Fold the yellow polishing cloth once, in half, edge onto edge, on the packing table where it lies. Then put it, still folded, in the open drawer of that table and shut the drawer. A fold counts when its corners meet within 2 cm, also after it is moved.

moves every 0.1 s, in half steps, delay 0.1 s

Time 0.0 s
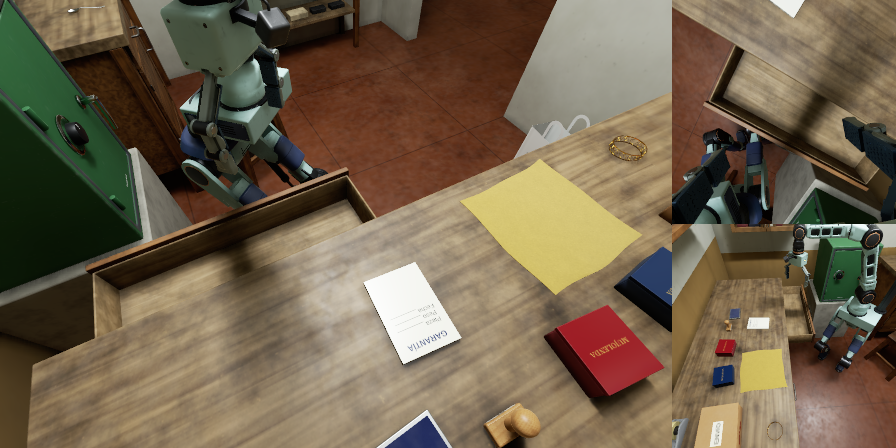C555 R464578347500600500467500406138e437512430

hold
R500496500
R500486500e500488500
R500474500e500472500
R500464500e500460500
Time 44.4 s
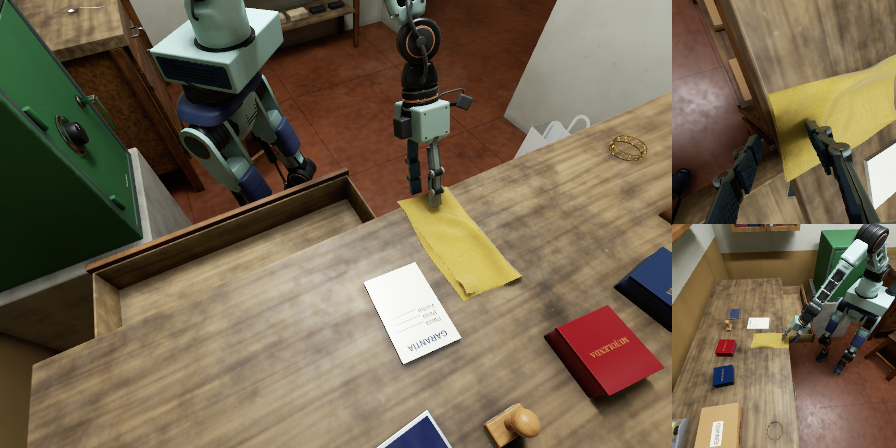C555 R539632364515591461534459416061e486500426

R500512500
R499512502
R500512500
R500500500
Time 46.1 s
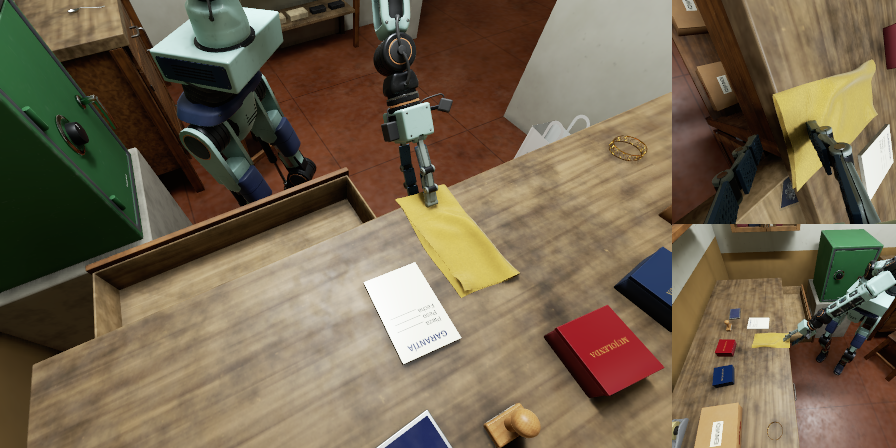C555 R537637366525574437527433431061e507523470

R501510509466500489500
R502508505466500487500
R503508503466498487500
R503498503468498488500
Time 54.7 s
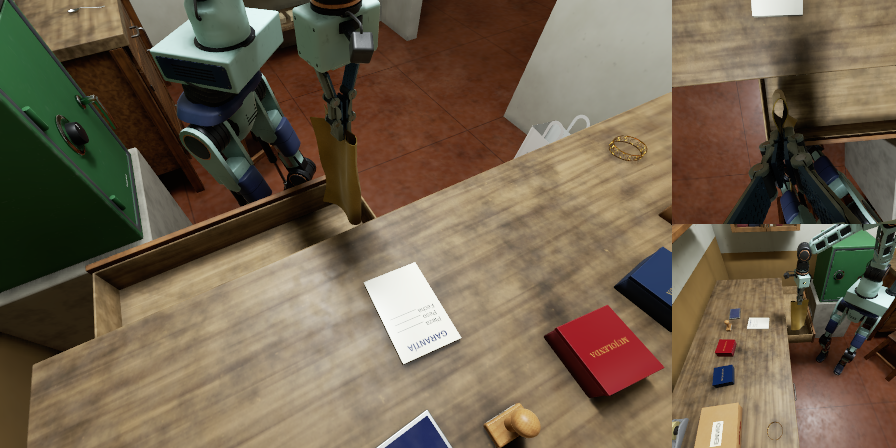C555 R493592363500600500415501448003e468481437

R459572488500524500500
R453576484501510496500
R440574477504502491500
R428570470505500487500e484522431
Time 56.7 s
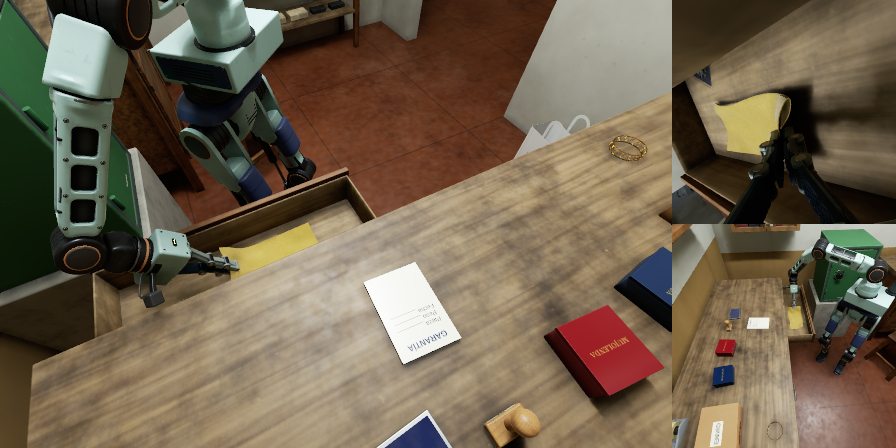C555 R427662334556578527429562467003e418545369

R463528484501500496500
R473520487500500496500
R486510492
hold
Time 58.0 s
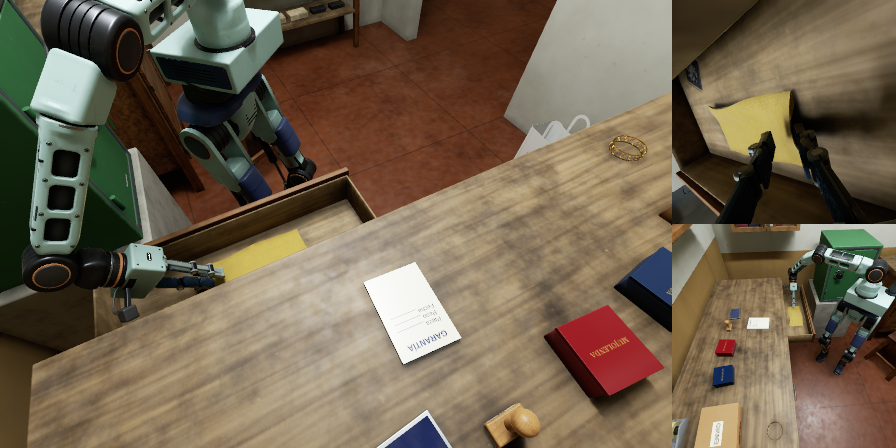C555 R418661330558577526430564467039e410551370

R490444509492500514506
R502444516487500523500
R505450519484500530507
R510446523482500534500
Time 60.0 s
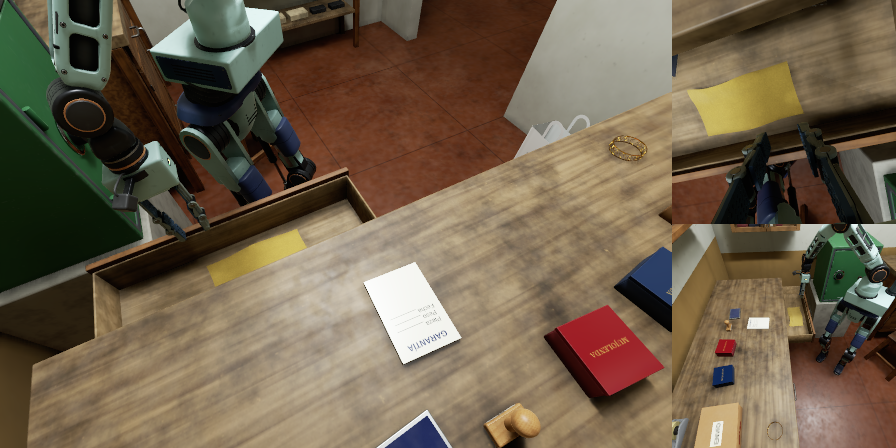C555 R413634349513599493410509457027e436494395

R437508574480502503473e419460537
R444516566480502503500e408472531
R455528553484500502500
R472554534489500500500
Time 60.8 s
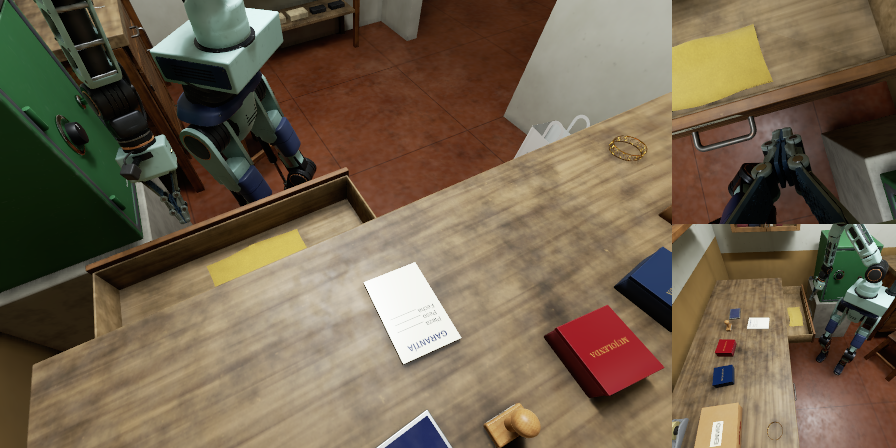C555 R400653365513595472409500458000e409501390

R511522472494500498500e524530473
R515510467e531518480
R516502463496500499500
R519500456493500497500
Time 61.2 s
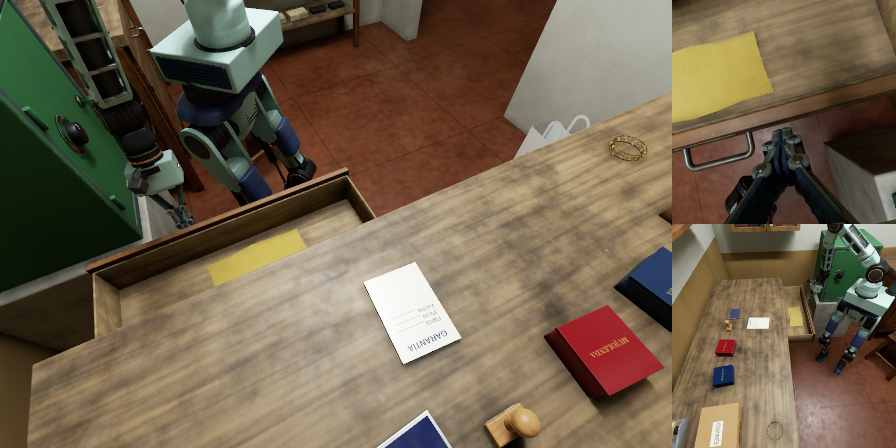C555 R402656358514594470409500458000e414506385

R525500443487500495500
R538500414481500493500
R544500404480500492500
R542500405480500492500e510524485
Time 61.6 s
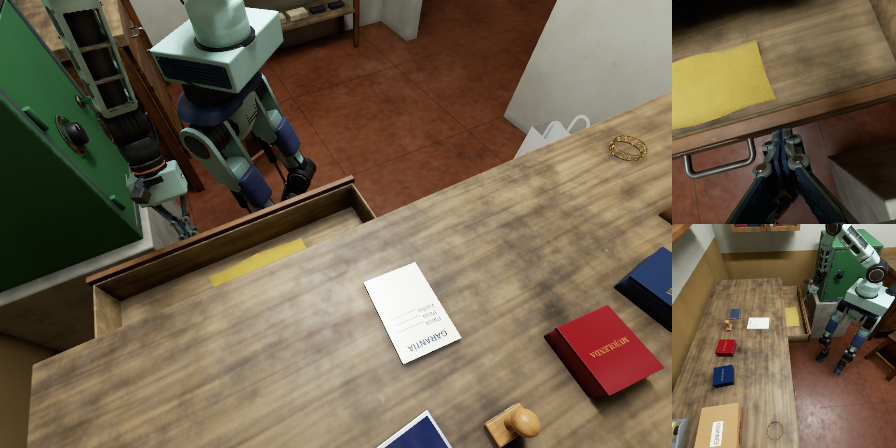C555 R408657347518591462409500458000e417509383

R542500405480500492500e510524485
R542498403478500491500e530532479
R539498406478500491500e537534478
R535496415483500493500e527526485
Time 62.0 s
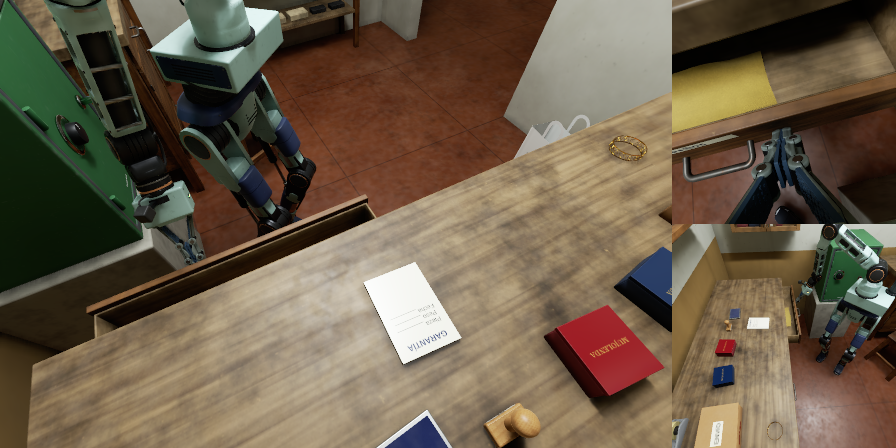C555 R415657332523584451409500458000e421514379

R530496424
R528494429
R528494429
R525494437
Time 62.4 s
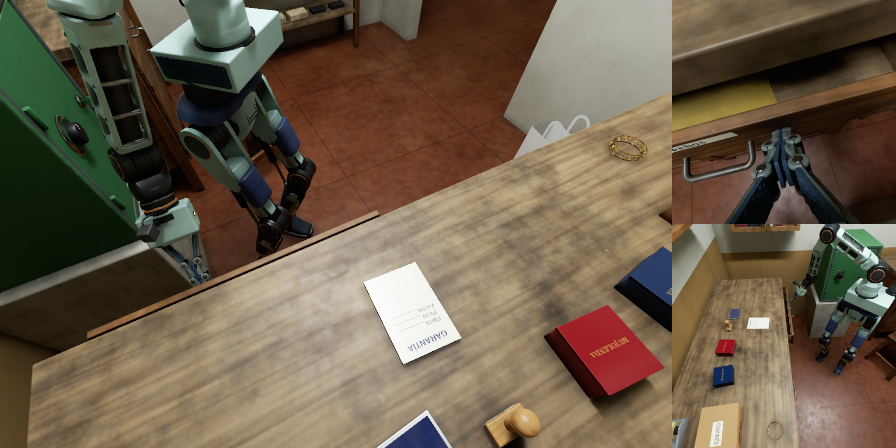C555 R420657321524584450410500457000e424517378

R519494445
R512494459
R507494471
hold
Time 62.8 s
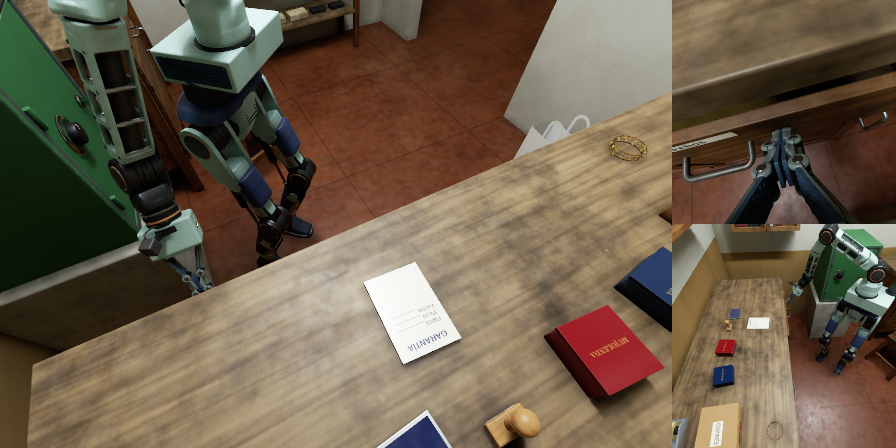C555 R423658317524583450410500457000e424518377

hold
R505494476
R506494474
R507494471
R508494469
R508494469
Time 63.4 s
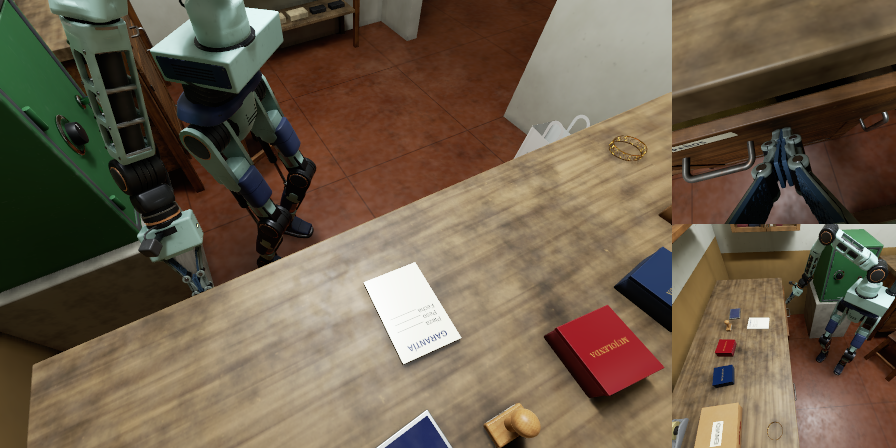C555 R423658316524583450410500457000e425518377

R507494471
R507494471
R508494469
R508494469
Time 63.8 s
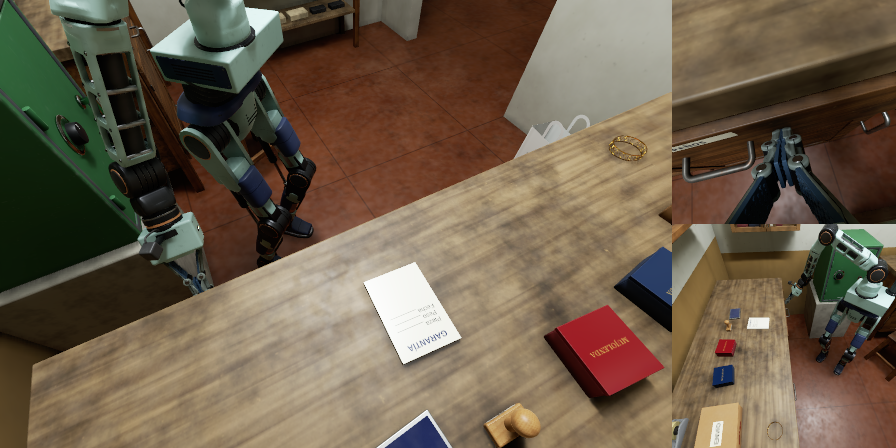C555 R424658314524583450410500457000e425518377

R508494469
R508494469
R508494469
R508494469
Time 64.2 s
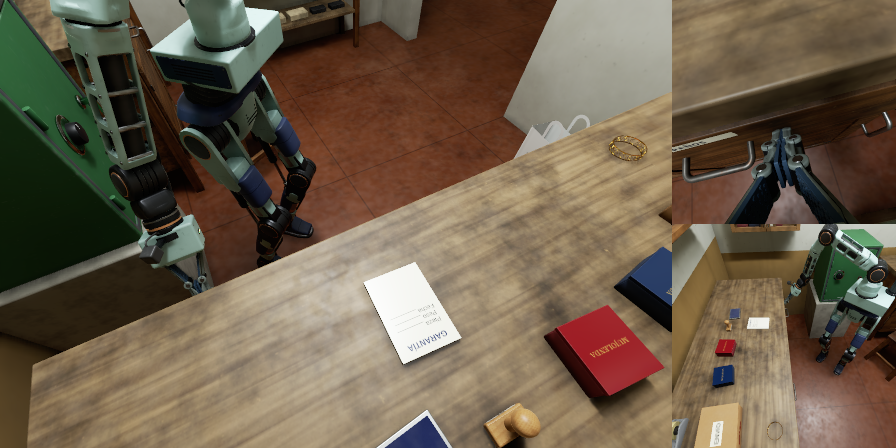C555 R425658313524583450410500457000e425519377

R507494471
R507494471e494504498
R508496469e494504498
R508496469e501506498
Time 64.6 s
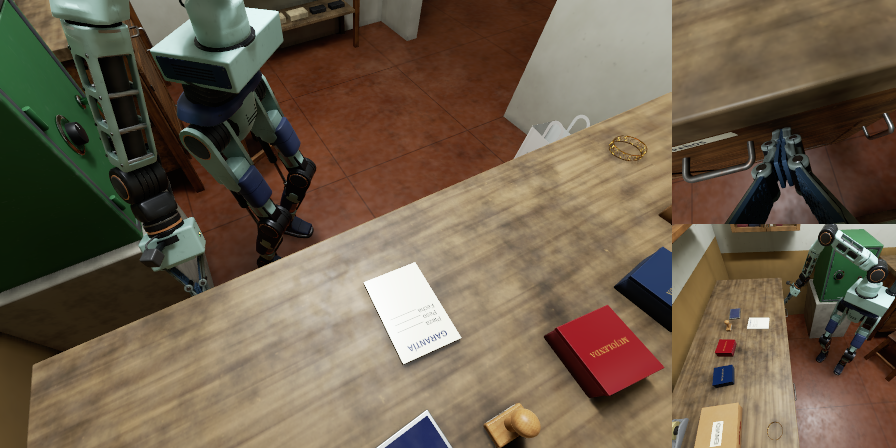C555 R425657311524583450410500457000e424519377

R507494471e505506498
R507494472
R508494469
R508496469
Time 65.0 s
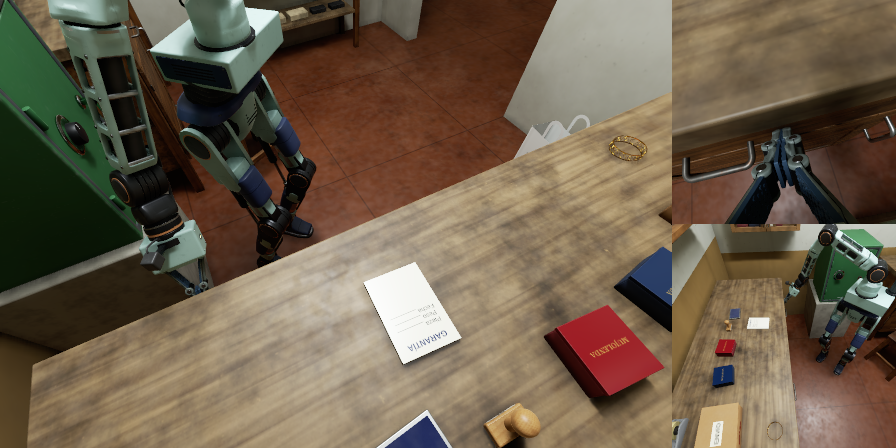C555 R426657309524583450410500457000e424519377

R509496467
R509496465
R501504498500500500500
hold
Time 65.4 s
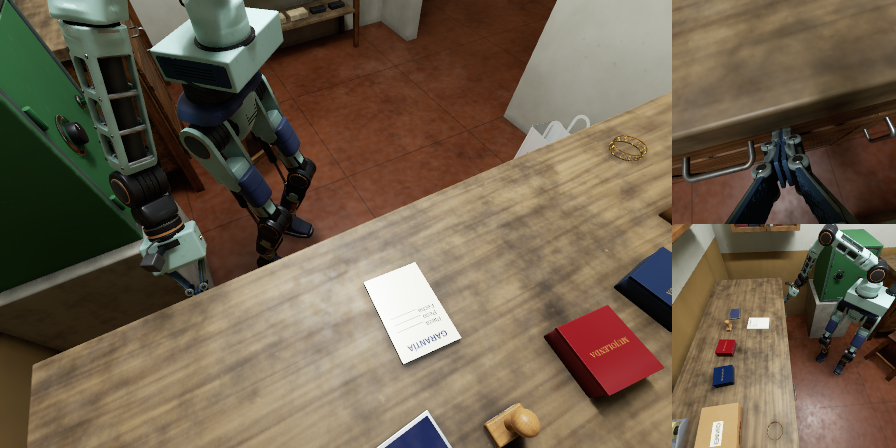C555 R426657309524584451410500457000e424519377

hold
hold
hold
hold
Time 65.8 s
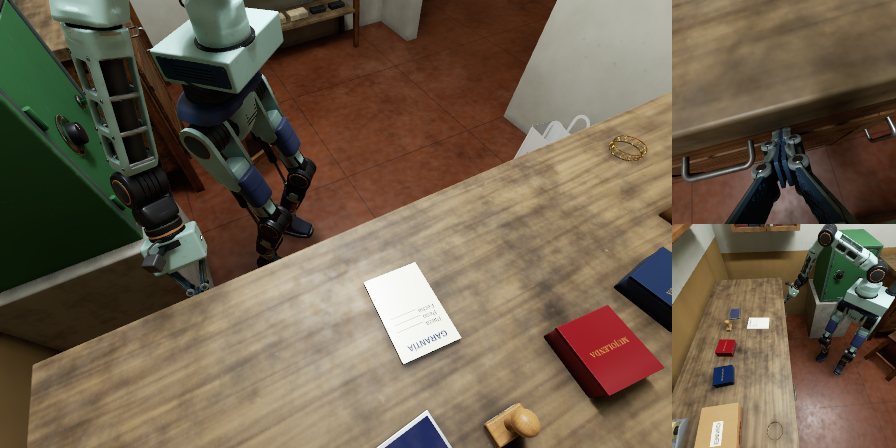C555 R426658310524584451410500457000e425519377

R495498507500500500510
R489498517
R482494534
R481486542500500500516
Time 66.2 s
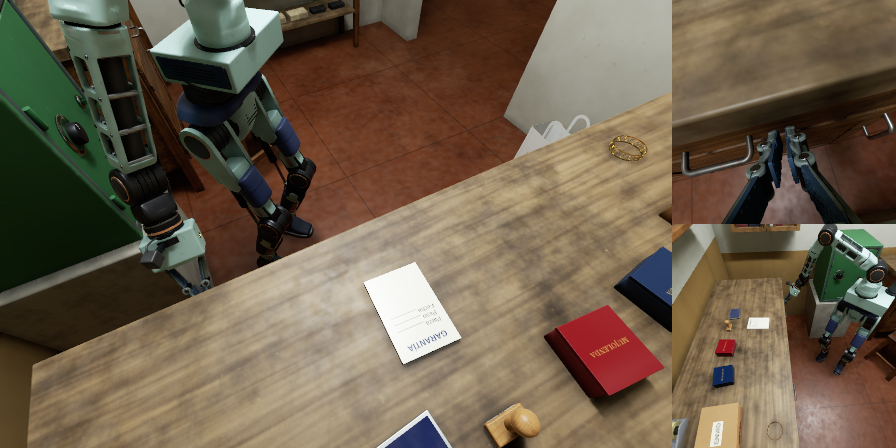C555 R424657313524584451410500457010e425518377

R484480537
R487478527500500500526e490474513
R491474522e487472516
R492468520500500500531
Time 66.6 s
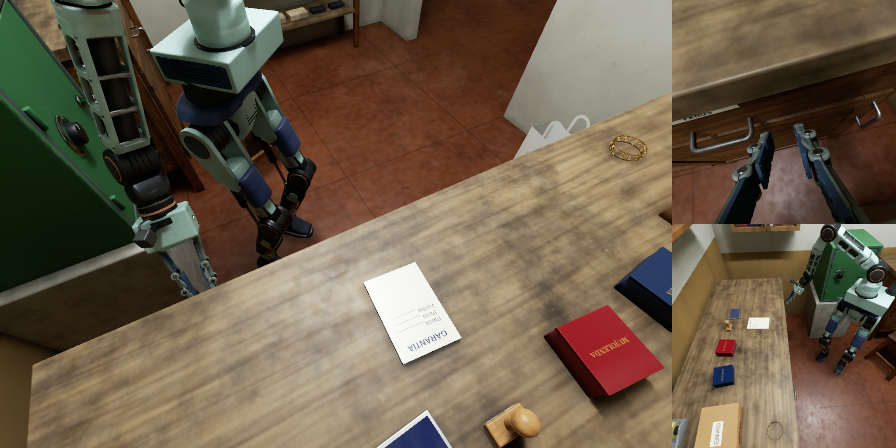C555 R421652320524583450410500457042e423512380

R492462520
R492460520501500498518
R491468518
R493478512
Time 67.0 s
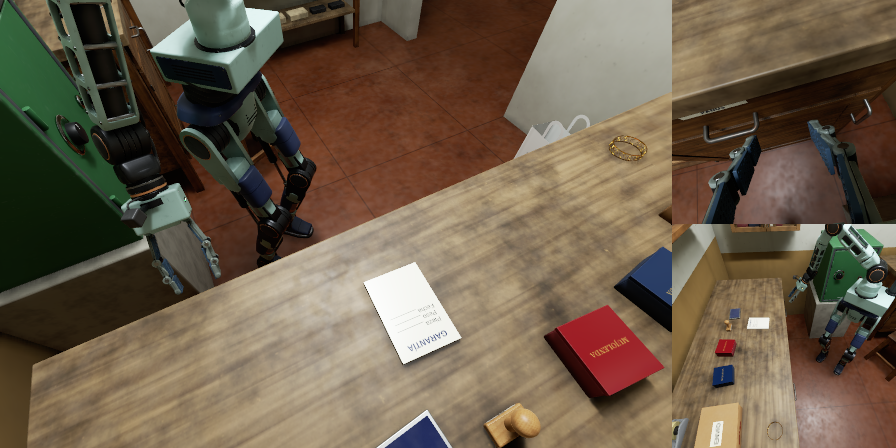C555 R419644324524583450410500457070e422505385

R498490506
hold
hold
hold
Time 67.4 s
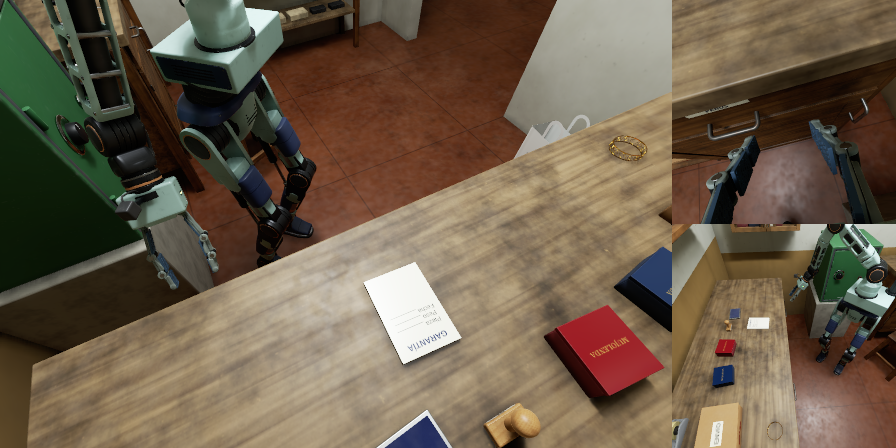C555 R419643325524583450410501457070e422503386

hold
hold
hold
hold
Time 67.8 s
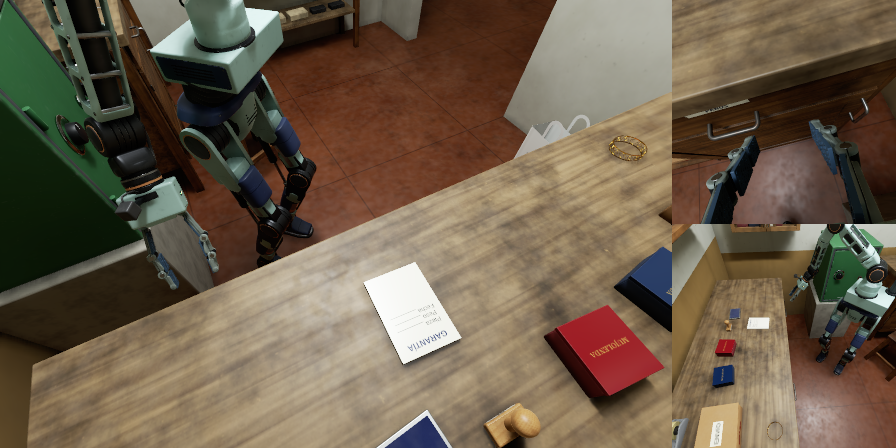C555 R419643325524583450410501457070e422503386

hold
hold
hold
hold
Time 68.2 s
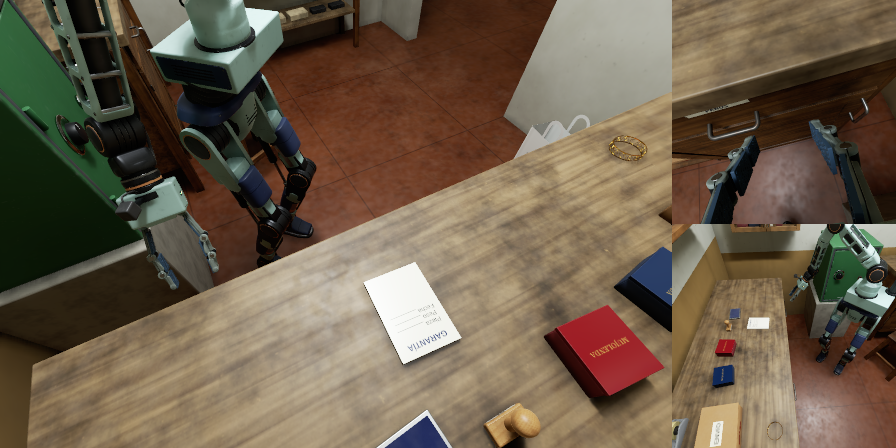C555 R419643325524583450410501457070e422503386

done
